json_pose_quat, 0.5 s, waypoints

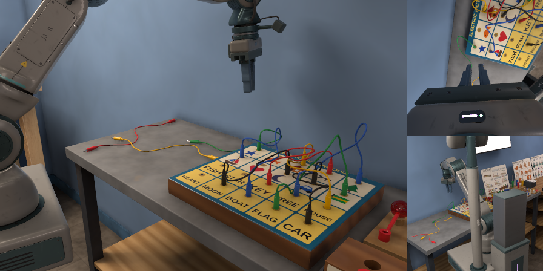R 660 -51 1031, 6 -9 -99, -84 -55 0, 16. Base. Camera 96 -759 1222, 48 81 -34, 86 -51 0
{"arm": {"position": [0.660, -0.051, 1.031], "rotation": [0.024, 0.879, -0.475, 0.049], "gripper": 0.016}, "base": [0.000, 0.000, 0.000]}

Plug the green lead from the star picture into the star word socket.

{"arm": {"position": [0.646, -0.005, 0.993], "rotation": [-0.038, 0.882, -0.464, -0.072], "gripper": 0.024}}
